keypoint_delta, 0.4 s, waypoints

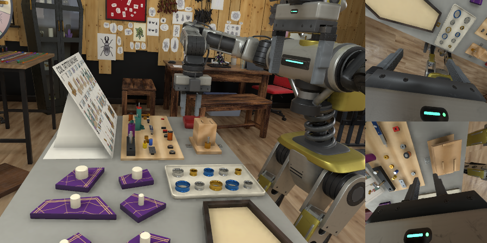R 42 257 921, 0 100 0, 98 0 18, 34. L 217 64 565, 0 100 0, -35 0 94, 110. Base. Camera 383, 2 30 95, 100 -7 0

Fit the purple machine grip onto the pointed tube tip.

R355518532499500500499501500 L500500500 B500500500
